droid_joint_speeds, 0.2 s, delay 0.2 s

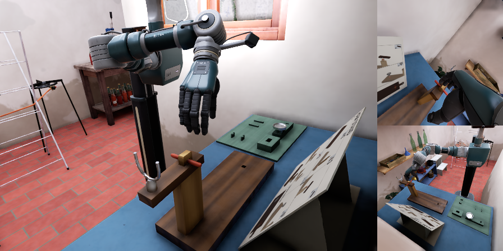R joints 117 62 -108 78 61 -98 87, 575 -502 300, 2 -3 -100, 21 -98 4, 80, tips 15 -1 125, 21 94 125, 4 94 125, -12 95 121, -28 96 106. Torso joints 647. Camera 814 -946 525, -50 76 -42, 85 52 -7

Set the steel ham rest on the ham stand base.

[-0.20, -0.13, 0.06, 0.44, 0.01, 0.11, 0.16, 0.17, 0.000, 0.000, 0.000, 0.000, 0.000, 0.000, 0.000, 0.000, 0.000, 0.000, 0.000, 0.000, 0.000, 0.000, 0.000, 0.000]
